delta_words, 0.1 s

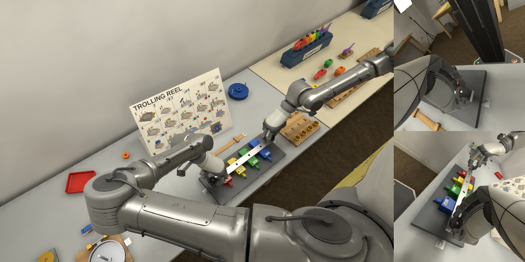R 323 878 595, 1 100 -1, -83 1 -55, 24, tips 15 28 134, 26 68 135, 6 68 135, -11 47 60. L 58 877 392, 0 100 1, -98 0 20, 23, tips 15 -29 134, 27 -69 135, 6 -68 135, -11 -47 60. Base. Camera 952, 0 81 58, 100 1 0

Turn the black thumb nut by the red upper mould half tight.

R down 1 near 1 cw 24 close 15t502521494i498490496m500491496r500500500 L down 1 near 1 tipnear 1 cw 25 close 15t501479494i498514496m500509496r500500500 B500500500
